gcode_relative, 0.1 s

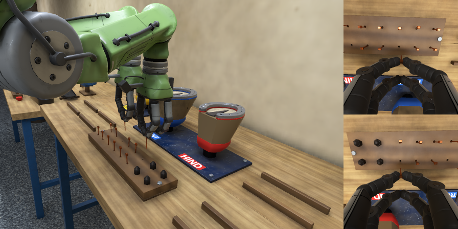R 373 -51 99, 0 0 -100, 0 100 0, 1, tips 19 -8 147, 18 9 147, -18 5 146, -18 -6 146. L 374 75 99, 0 0 -100, 0 100 0, 1, tips 18 9 146, 18 -8 146, -18 -5 146, -18 6 145. Base. Camera 58 -527 346, 58 74 -33, 80 -60 6

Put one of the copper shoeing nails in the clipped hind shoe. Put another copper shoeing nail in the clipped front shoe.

T1 G91 G1 X15.4 Y-0.6 Z15.0 A0.0 B0.0 C0.0 S0.0
T2 G91 G1 X15.7 Y6.1 Z15.9 A0.0 B0.0 C0.0 S0.6
